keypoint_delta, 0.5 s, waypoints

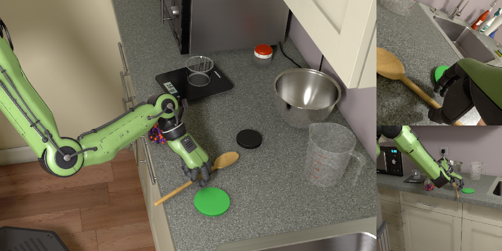R 46 1082 1015, 0 100 -2, 75 -1 -67, 32, tips 16 22 125, 23 69 125, 6 69 125, -10 40 66. Camera 1106, 2 66 75, 100 -3 0

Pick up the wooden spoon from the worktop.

R512511503513497520498501519t499502500i500500500m500500500r500500500
